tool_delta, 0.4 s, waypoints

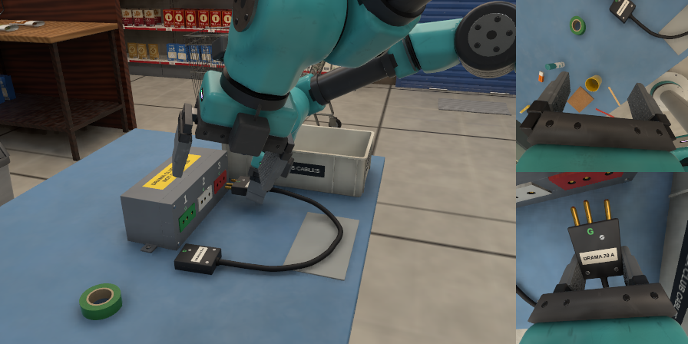R -1 443 842, -26 96 9, 32 0 95, 55. L -41 210 458, -34 91 24, 93 29 22, 94. Camera 486, -1 43 90, 100 1 0

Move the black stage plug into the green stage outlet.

R503444485500500500489 L500500500
